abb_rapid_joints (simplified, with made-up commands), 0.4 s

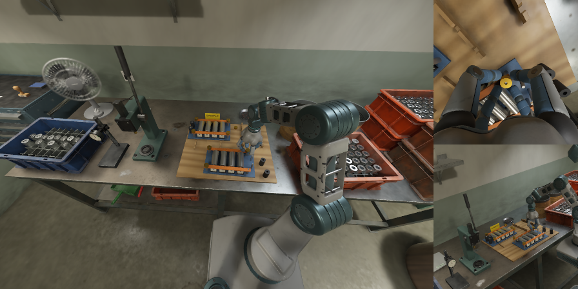R joints 50 -74 25 103 0 52 -165, 527 32 899, 0 0 -100, -99 -15 -1, 31, tips 0 -25 157, 25 0 157, 0 25 158, -25 0 158. Torso joints 576. Base. Head 4 50. Camera 16 169 1543, 64 5 -77, 8 -100 0
MoveAbsJ [49.9,-73.7,25.3,102.8,0.0,51.6,-164.5], v10, fine, tool0;
g_MoveTo 31.1;
Set_thumb [0.0,-25.0,157.5];
Set_index [25.0,0.0,157.3];
Set_middle [0.0,25.1,157.5];
Set_ring [-25.1,0.0,157.6];
Set_torso [576.1];
Set_base [0.0,0.0,0.0];
Set_head [4.5,50.4];

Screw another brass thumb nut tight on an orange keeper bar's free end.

MoveAbsJ [49.3,-73.1,25.1,103.2,0.0,51.4,-156.0], v10, fine, tool0;
g_MoveTo 21.0;
Set_thumb [0.0,-20.0,157.5];
Set_index [20.0,0.0,157.4];
Set_middle [0.0,20.1,157.5];
Set_ring [-20.1,0.0,157.6];
